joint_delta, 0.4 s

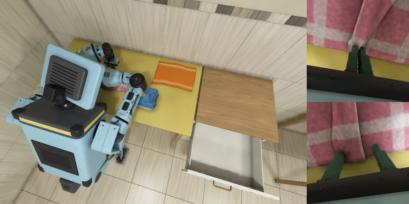R joints 133 13 -96 111 -100 86 96, 457 10 845, 28 -1 -96, 6 -100 2, 63. L joints 127 2 -89 53 95 -96 -125, 616 15 859, -8 0 -100, -6 100 1, 4. Torso joints 297. Base. Camera -12 -512 1787, 41 12 -90, 27 -96 -1

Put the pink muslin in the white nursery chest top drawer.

R492500493501489495504500 L500499500498500500499496 B500500500
